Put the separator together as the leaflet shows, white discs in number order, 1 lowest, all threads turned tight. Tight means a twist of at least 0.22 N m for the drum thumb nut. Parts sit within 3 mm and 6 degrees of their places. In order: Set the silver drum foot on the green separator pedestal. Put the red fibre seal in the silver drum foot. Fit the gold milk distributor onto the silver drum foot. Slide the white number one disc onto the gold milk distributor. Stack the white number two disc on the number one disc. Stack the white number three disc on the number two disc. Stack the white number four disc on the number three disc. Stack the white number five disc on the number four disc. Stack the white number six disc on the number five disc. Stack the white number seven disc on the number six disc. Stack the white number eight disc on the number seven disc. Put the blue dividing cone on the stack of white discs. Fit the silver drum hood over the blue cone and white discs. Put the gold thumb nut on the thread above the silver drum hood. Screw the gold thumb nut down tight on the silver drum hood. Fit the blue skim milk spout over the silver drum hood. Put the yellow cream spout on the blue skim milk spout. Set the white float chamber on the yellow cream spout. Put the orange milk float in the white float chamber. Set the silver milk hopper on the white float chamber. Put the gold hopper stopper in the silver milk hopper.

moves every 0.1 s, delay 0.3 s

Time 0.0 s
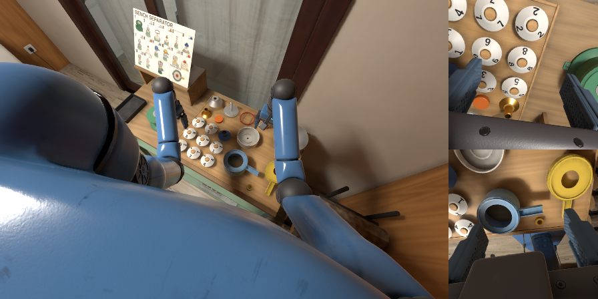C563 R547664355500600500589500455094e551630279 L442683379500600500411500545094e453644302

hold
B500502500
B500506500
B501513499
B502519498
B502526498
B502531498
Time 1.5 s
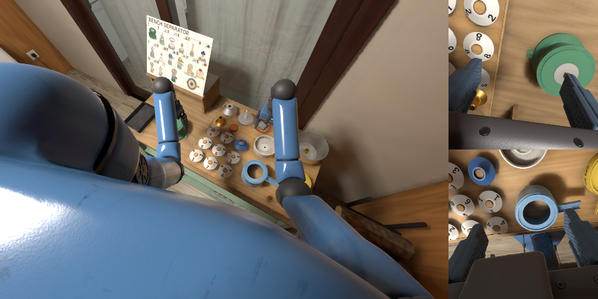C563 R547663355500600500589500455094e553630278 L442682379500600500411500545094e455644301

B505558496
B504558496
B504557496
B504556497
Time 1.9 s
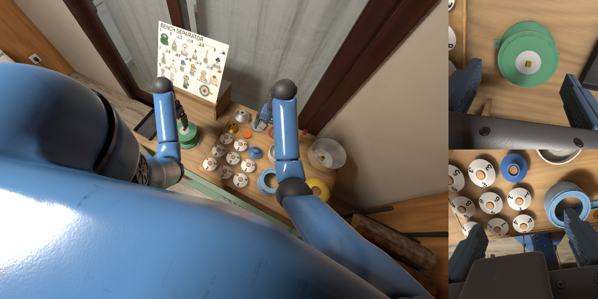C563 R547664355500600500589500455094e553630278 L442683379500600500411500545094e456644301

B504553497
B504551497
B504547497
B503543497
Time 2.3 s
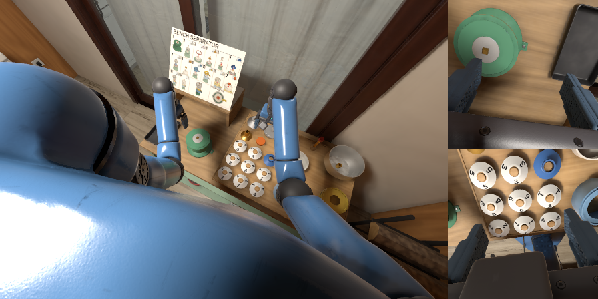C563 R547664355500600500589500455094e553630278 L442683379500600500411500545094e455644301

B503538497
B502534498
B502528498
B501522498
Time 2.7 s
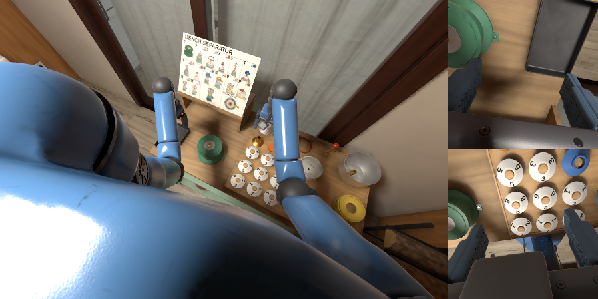C563 R547664355500600500589500455094e553630278 L442683379500600500411500545094e455644301

B501516499
B501510500
hold
hold
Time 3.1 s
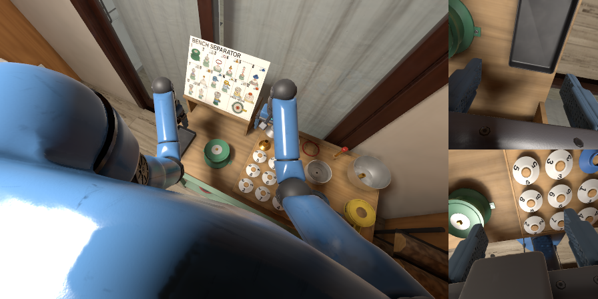C563 R547664355500600500589500455094e552630278 L442683379500600500411500545094e454644302

hold
hold
hold
hold
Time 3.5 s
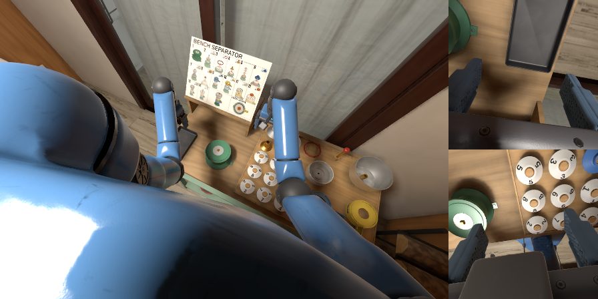C563 R547664355500600500589500455094e551630279 L442683379500600500411500545094e453644302

R503503507500499500500 L499495502502492496500
R509505514501498500500 L499490503505484491500
R520504523504493501500 L499485503507480488500
R529502529507488502460 L499482503507478487460
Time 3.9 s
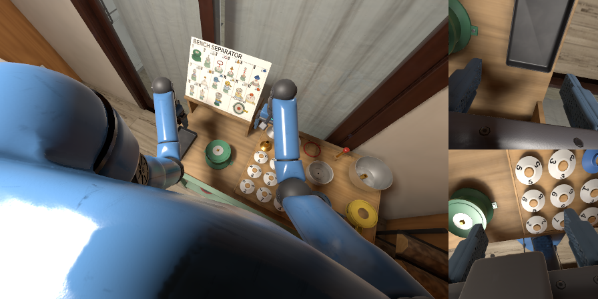C563 R547664355500600500589500455094e551630279 L442682379501600500410501544094e453644302

R536496528509486502460 L499480503506477486460
R539491523509485501460 L499479503505477485460
R540485519509484500500 L498477502505478485500
R540481515510484500500 L497475500505479484500
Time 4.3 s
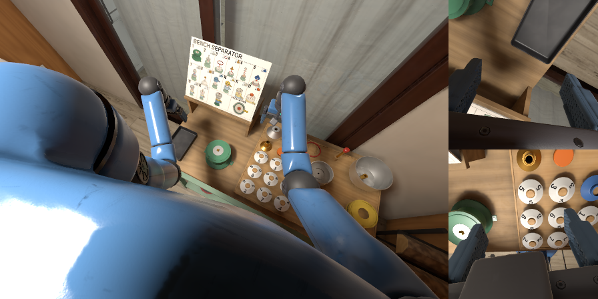C563 R557665366498600507594504467094e555626284 L441676380517598513402515514094e450645300

R539478512510484500462 L497473499504479483460
R539478510510484499500 L497471499503479482460
R538478510510485498500 L497469497503480481460
R537477511510485498500 L497468495502480481462
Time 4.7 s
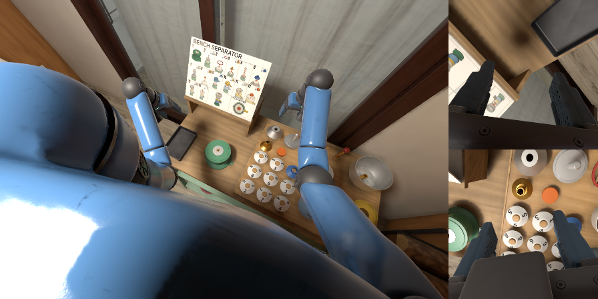C563 R574658374493598520599508492063e563623286 L440665381533590528409538484060e448646297

R536479511510485498500 L497466494501481480500
R535483511510487497500 L497465492501482479500
R528491511507490497500 L497463489501483478500
R520500510505494498500 L498461487500484477500
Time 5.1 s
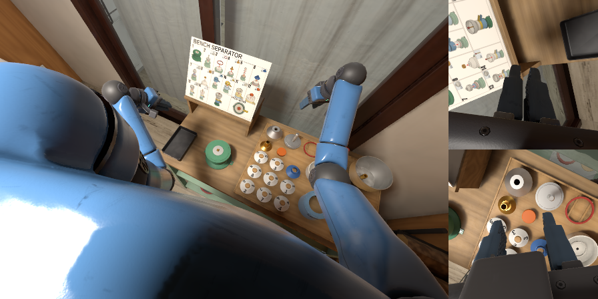C563 R591649379489594532598506517046e573620287 L439651380546578544432562460002e445646294

R512506506503497499500 L499460484499485477500
R505509503 L500459481499487476500
L501457477498489475500
R500501500500500500500 L503456474497490474500
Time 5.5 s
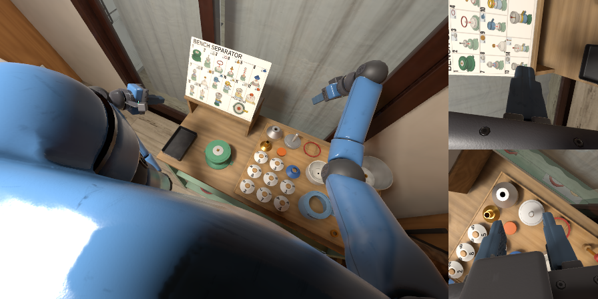C563 R602646383487591540595500530046e580616289 L438635375556560557468579448000e443647290

L505456470496492474500
L507458467495494474500
L509464469495496477500
L509470473496498482500
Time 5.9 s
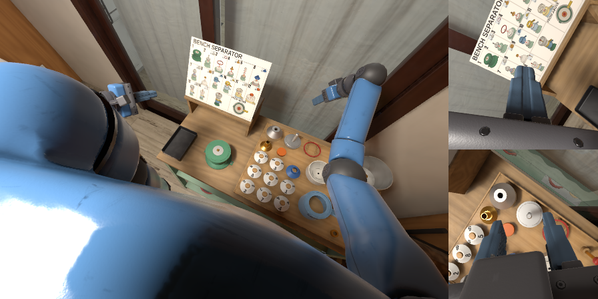C563 R603648384487591540595500531046e581615289 L439616364564540566509581442000e443648286

L507480481497499487500
L505489488497500492500
L502495495
L500498499
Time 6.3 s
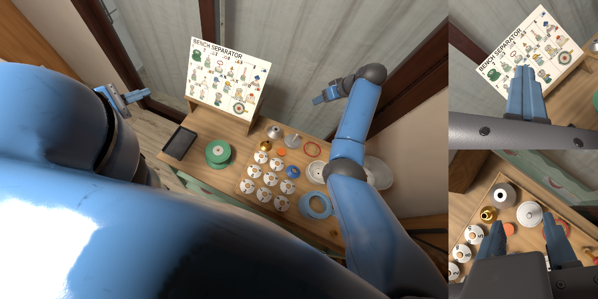C563 R602648384487591540595500530046e581615289 L442601351570523568536570439000e443648282

hold
hold
hold
hold
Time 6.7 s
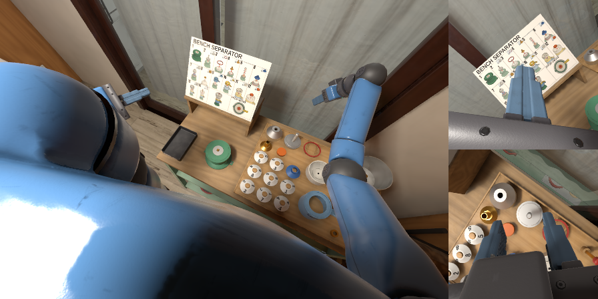C563 R602648384487591540595500530046e581615289 L443599349571521567539567437000e443648281

R501500499
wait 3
R500500500 L500501500
R500504500e500505500 L500504500e501505499
R500509500e500510500 L500509500e500510500
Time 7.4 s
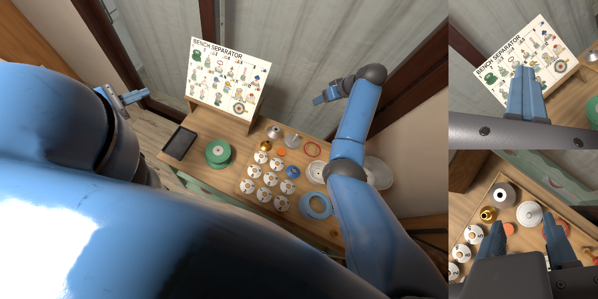C563 R603648384487591540595500530046e581616289 L443599349571521567539567437000e443648281

R500514499e500515500 L500513500e500515500
R500517500e500518500 L500517500e500518500
R500521500e500521500 L500522500e502521498
R500525500e500522499 L500526500e505522497
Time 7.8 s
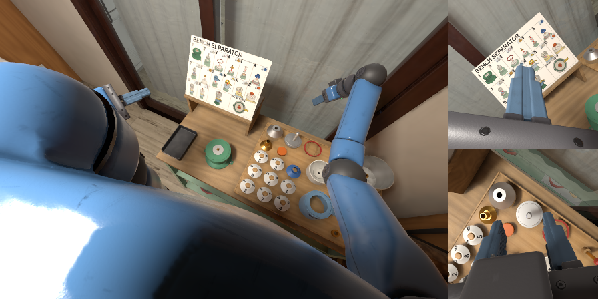C563 R603649384487591540595500530046e581615289 L443599349571521567539567437000e443648281

R500525500e500522499 L500524500e504521497
R500521500e500521499 L500521499e501520499
R500519500e500520500 L500519499e500520500
R500518500e500520500 L500518500e499520501
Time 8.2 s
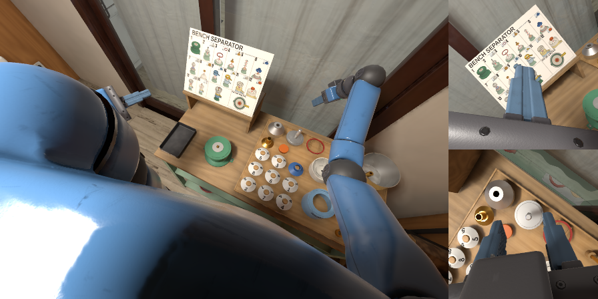C563 R603650384487591540595500530046e581615288 L443601349571521567539567437000e444648280

R500519499e500521500 L499519500e499520500
R500520500e500521499 L499520500e501520499
R500520500e500520500 L500520500e501520499
R500518500e500520500 L500519500e500520500
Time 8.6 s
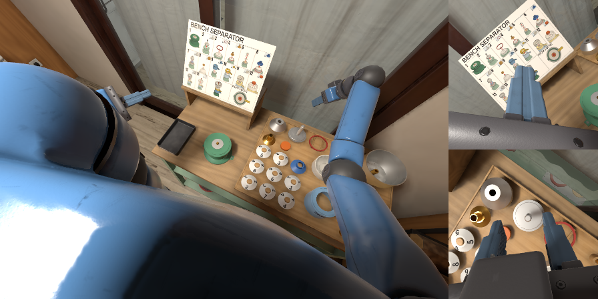C563 R603650384487591540595500530046e581615288 L443601349571521567539567437000e444648280

R500517500e500520500 L500518499e499520501
R500519500e500521500 L500519499e500520500
R500519499e500521500 L500519500e500520500
R500520499e500521500 L500520500e501520500
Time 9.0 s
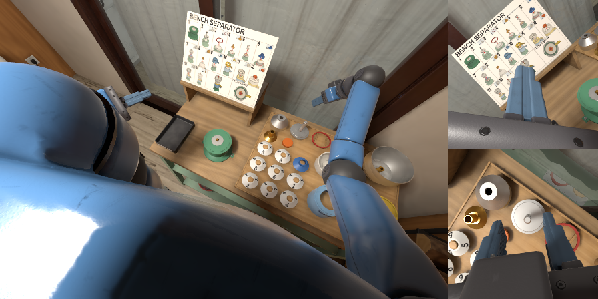C563 R603650384487591540595500530046e581615288 L443601349571521567539567437000e444648280

R500521500e500520500 L500520500e501520499
R500520500e500520500 L500519500e500520500
R500518500e500520500 L500518500e500520500
R500518500e500520500 L500518500e500520500
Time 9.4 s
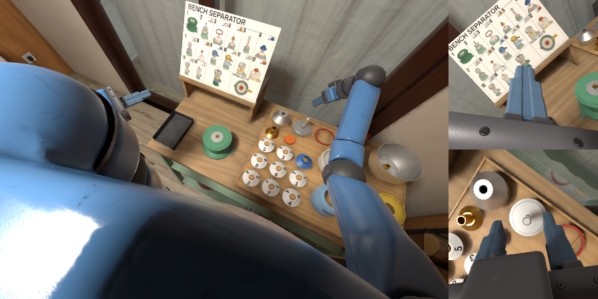C563 R603650384487591540595500530046e581615288 L443601349571521567539567437000e444648280

R500519500e500520500 L500520500e501520500
R500519500e500520500 L500520500e500520500
R500519500e500520500 L500519499e500520500
R500519500e500520500 L500519499e500520500
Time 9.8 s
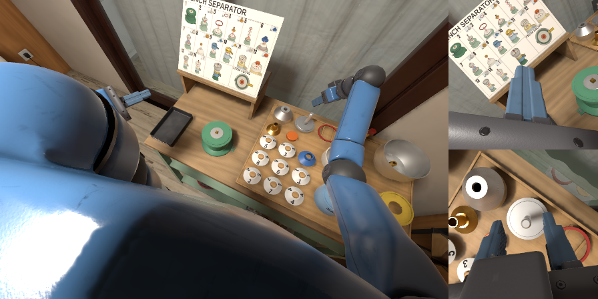C563 R603650384487591540595500530046e581615288 L443601349571521567539567437000e444648280

R500518500e500520500 L500518500e499520500
R500516500e500520500 L500516500e497519502
R500511500e500516501 L500511500e496516503
R500506500e500509500 L499506500e497509502
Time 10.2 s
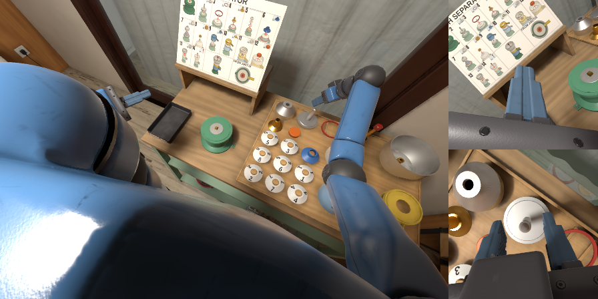C563 R603650384487591540595500530046e581616288 L443601349571521567539567437000e444649280

hold
hold
R500500499
hold
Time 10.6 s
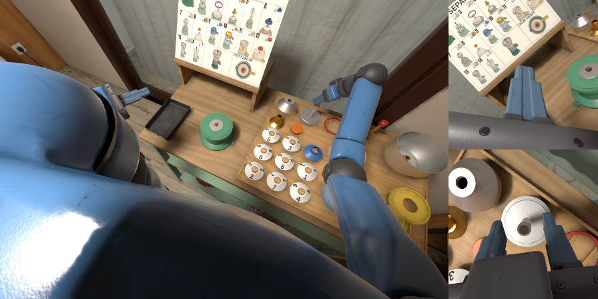C563 R603648384487591540595500530046e581615289 L443599349571521567539567437000e443648281

hold
R499503500
R499507499
R499512499
R500516499
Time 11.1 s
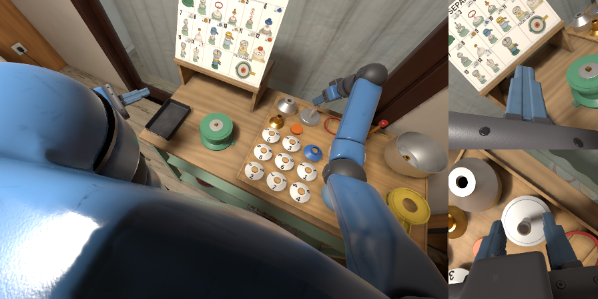C563 R603648384487591540595500530046e581615289 L443599349571521567539567437000e443648281

R500518499
R500518500500500500460
R500512500500500500460
R500505500500500500460
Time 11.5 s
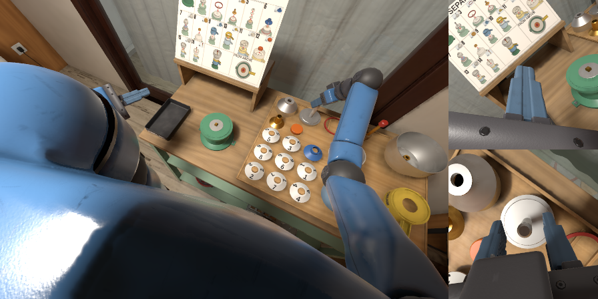C563 R602653383487591540595500530046e580617288 L443599349571521567539567437000e443648281

hold
hold
R500499500500500500468
hold
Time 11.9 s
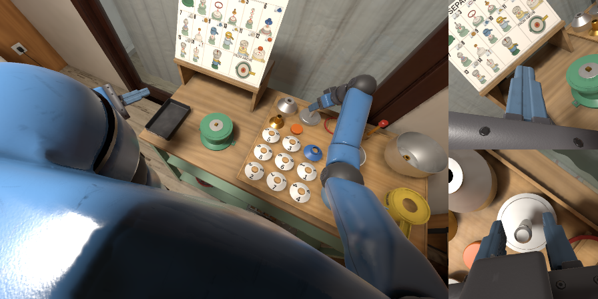C563 R602658383487591540595500531046e580618287 L443599349571521567539567437000e443648281

hold
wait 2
R500492500
R498483499
R493474497
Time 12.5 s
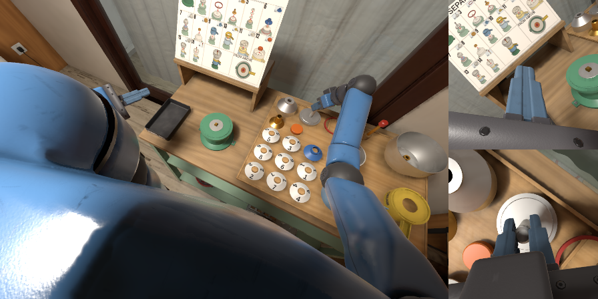C563 R602659383487591540595500531017e580618287 L443599349571521567539567437000e443648281

R484470492
R472471488501500500500
R461474485
R454479484
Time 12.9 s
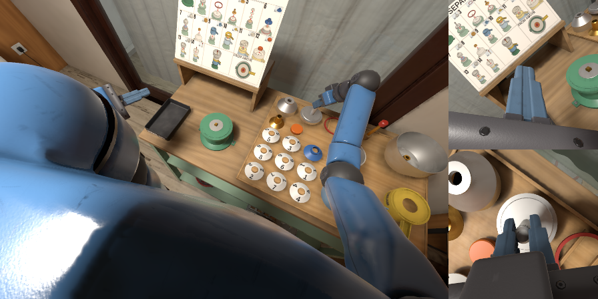C563 R601653383487591540595500530017e579618287 L443599349571522567539567437000e442648281

R450483485
R449487486
R449489487
R448491488
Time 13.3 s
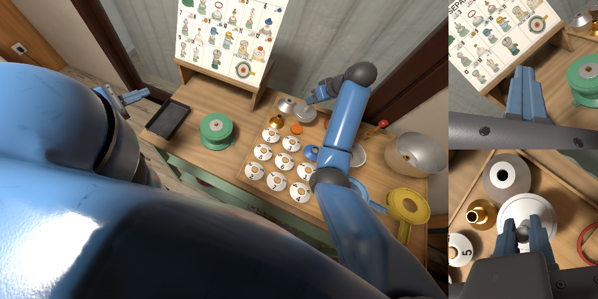C563 R586641377488591540595500530017e572623284 L443599349571521567539567437000e443648281

R447492489
R447492490
R448493490
R448494491
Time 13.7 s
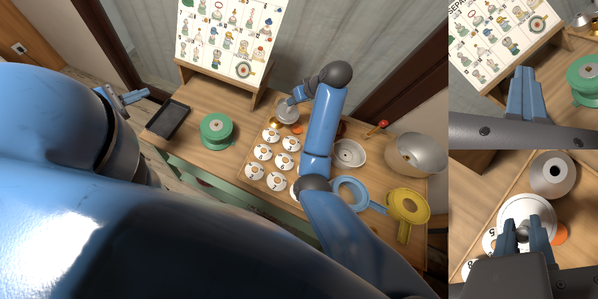C563 R564637371488591540595500530017e562628282 L443599349571521567539567437000e443648281

R448494491
R447493492
R448493492
R448493492
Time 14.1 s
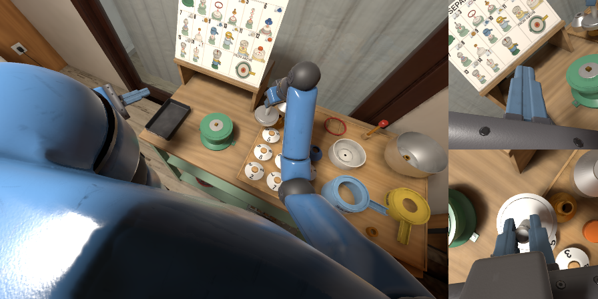C563 R541634367488591540595500530017e551629280 L443599349571521567539567437000e443648281

R448494492
R448495491
R450496491
R458500492
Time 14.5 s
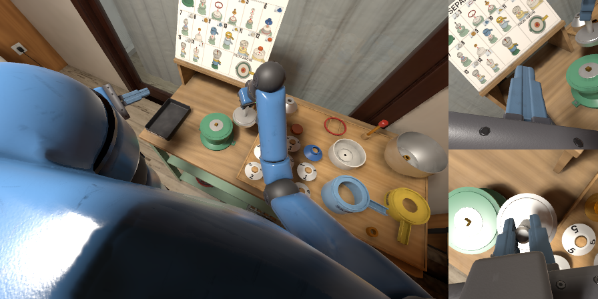C563 R518631364488591540595500530017e540629280 L443599349571521567539567437000e443648281

R468504494
R482507496
R492507498
R498504499499499500500
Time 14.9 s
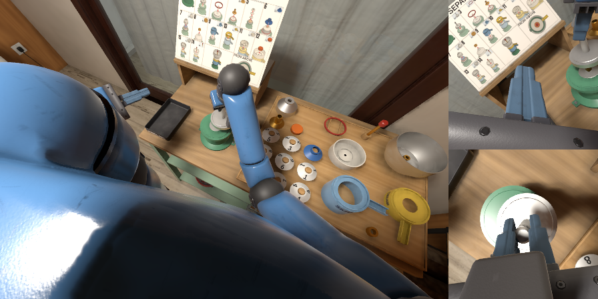C563 R496631360488591540595500530017e529626279 L443599349571521567539567437000e443648281

R500501499
hold
hold
R500500501501501501500
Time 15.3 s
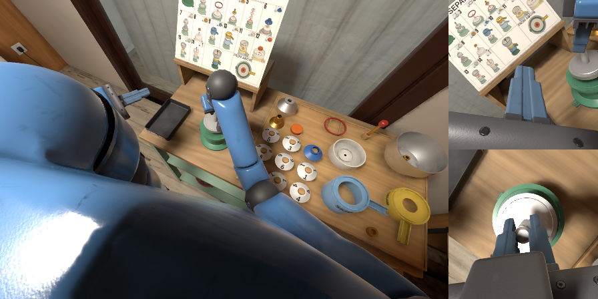C563 R491634359487591540595500531017e527627277 L443599349571521567539567437000e443648281

R501503501
R501508501
R500510500
R500507499
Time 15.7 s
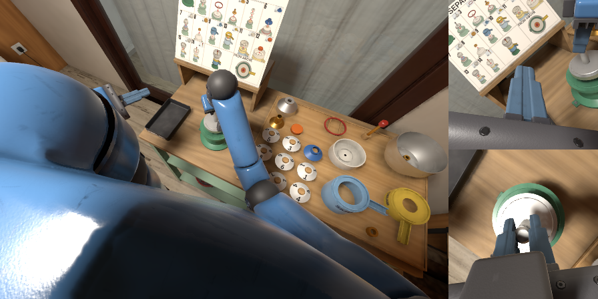C563 R491634359487591540595500531017e527627277 L443599349571521567539567437000e443648281

R500503499
R500500500
hold
hold
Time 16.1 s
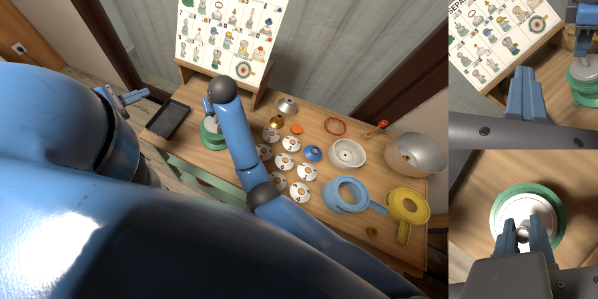C563 R491638360487591540595500530017e528628276 L443599349571521567539567437000e443648281

R500500500500500500523
hold
hold
hold
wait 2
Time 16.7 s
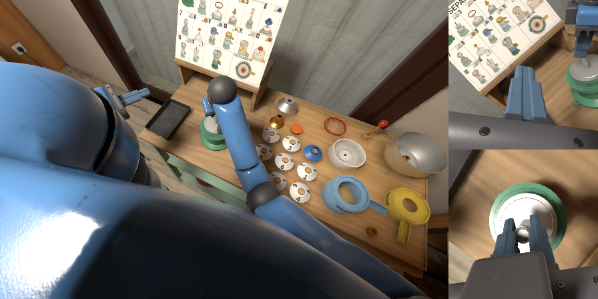C563 R491638360487591540595500530017e528628276 L443599349571521567539567437000e443648281

hold
hold
R500492500
R500483500500500500484
R500476500
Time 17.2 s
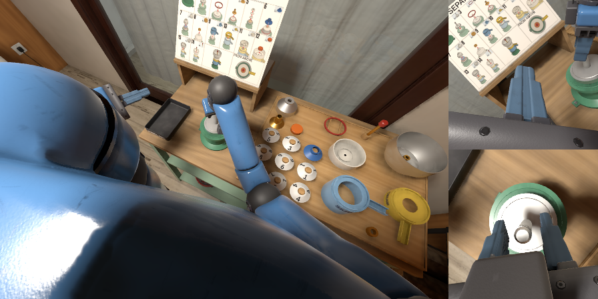C563 R491638360487591540595500530040e528628276 L443599349571521567539567437000e443648281

R502473500
R509478501
R518487502500499499500
R532498504499497498500
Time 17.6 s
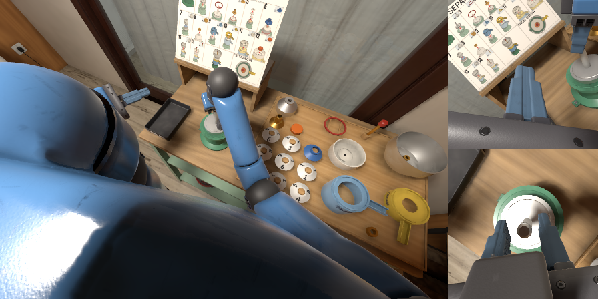C563 R491631360487591540595500530029e527626278 L443599349571521567539567437000e443648281

R543507506499495497500
R549513506498493496500
R550516505498492496500
R549517505497492495500
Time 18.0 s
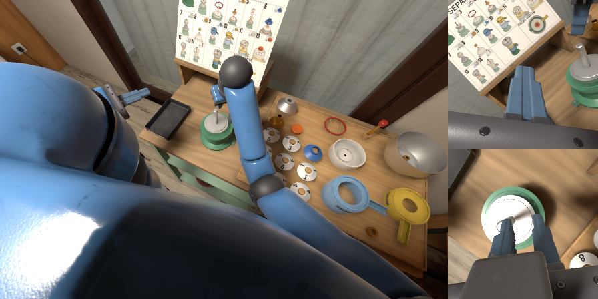C563 R502627361487591539594499533024e530624281 L443599349571521567539567437000e443648281

R549518504497492495500
R550518503497491495500
R550518502497491495500
R550518502496492495500
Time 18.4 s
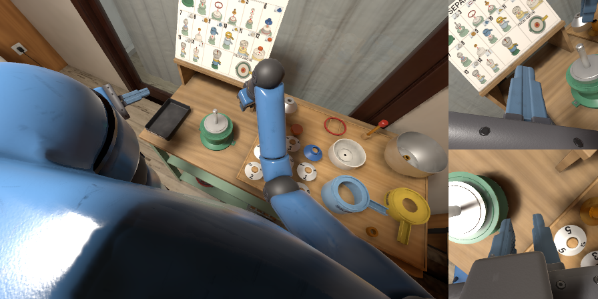C563 R523634364489593534589494545024e541627281 L443599349571521567539567437000e443648281

R550517501496492495500
R551516501495491495500
R551516500495491495500
R551516499495491496500
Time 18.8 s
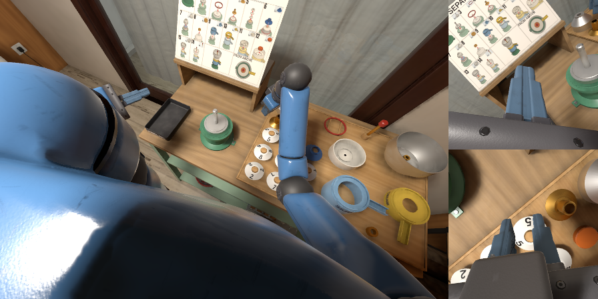C563 R545642365491596528582491556024e551629281 L443599349571521567539567437000e443648281

R551515499495491496500
R551513499495491496500
R551513498495491496500
R551513497495491497500
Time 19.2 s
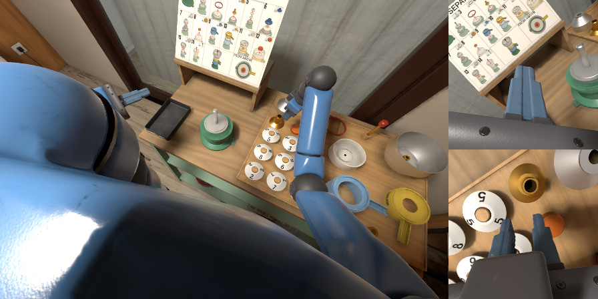C563 R568649364494598519573491568024e561628282 L443599349571521567539567437000e443648281

R551512496495491497500
R552511496495491497500
R551512496495491497500
R551512495495491497500
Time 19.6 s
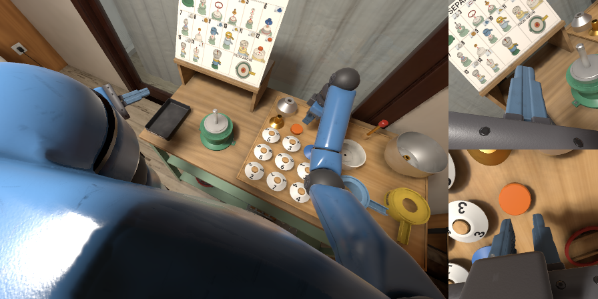C563 R591655363496599511562494578024e570624284 L443599349571521567539567437000e443648281

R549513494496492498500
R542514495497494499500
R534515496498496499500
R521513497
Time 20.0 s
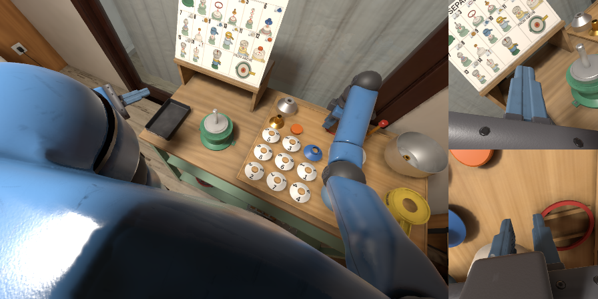C563 R613661361499600502550498587024e581617287 L443599349571521567539567437000e443648281

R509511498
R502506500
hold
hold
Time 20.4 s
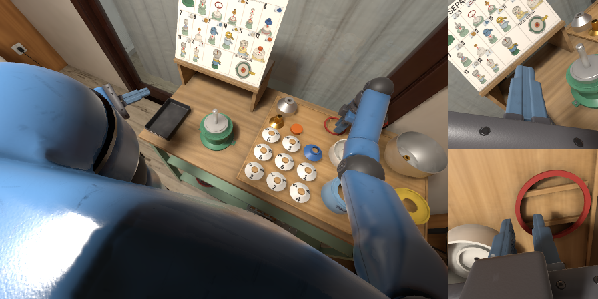C563 R626667360500600500546501589024e588610289 L443599349571521567539567437000e443648281

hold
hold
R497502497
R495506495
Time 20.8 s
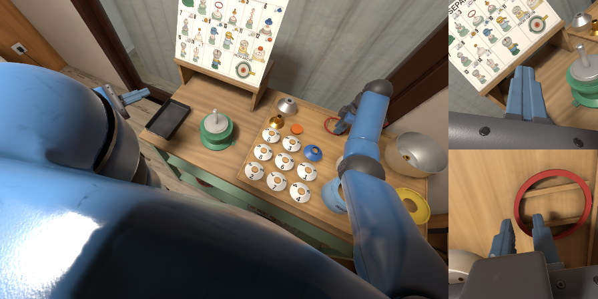C563 R626668360500600500546500589024e589610289 L443599349571521567539567437000e443648281

R496512497
R498515499500500499476
R500511500
R500506500
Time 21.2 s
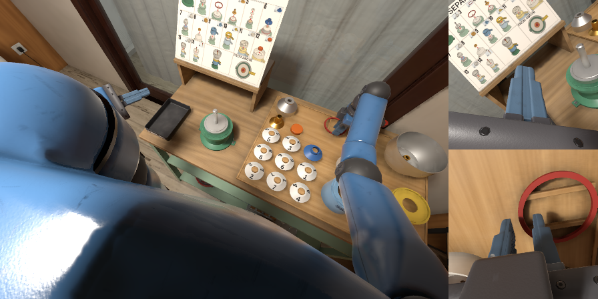C563 R625670359500600500546500589024e588612288 L443599349571521567539567437000e443648281

hold
hold
hold
R500499500
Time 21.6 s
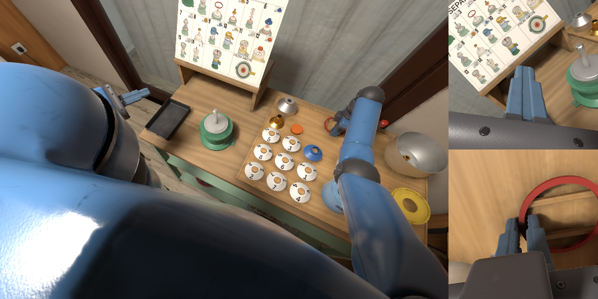C563 R624675358501600500546500589008e587613288 L443599349571521567539567437000e443648281

R500496500e501495501 L500496500e501497499
R500489500e501489501 L500489500e501490499
R500482500e501482501 L500483499e501483499
R500477499e500479500 L500478499e500480500
R500473499e500478500 L500473499e497478502
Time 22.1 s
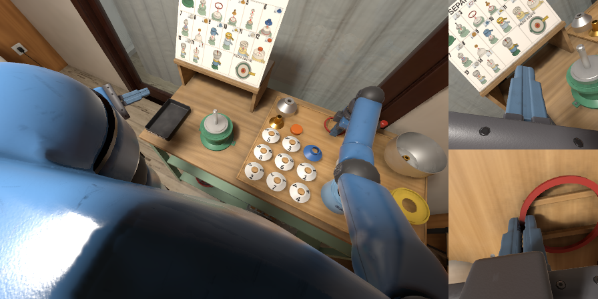C563 R624674358501600500546500589007e587614287 L443599349571521567539567437000e443649281

R500473500e500478500 L500472500e496478503
R500476500e501478501 L500476500e499479501
R500479500e501478501 L500479500e501480499
R500480500e500478501 L500479500e501480499
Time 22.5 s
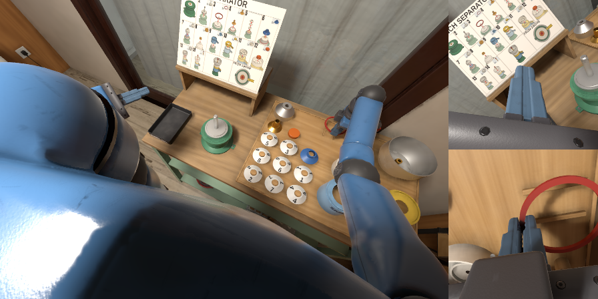C563 R624673359501600500546500589007e587614288 L443598349571521567539567437000e442649282

R500479500e500478500 L500478500e501479500
R500478500e500478500 L500478500e501479500
R500478499e500478500 L500479500e501479499
R500480499e500478500 L500480500e502479498
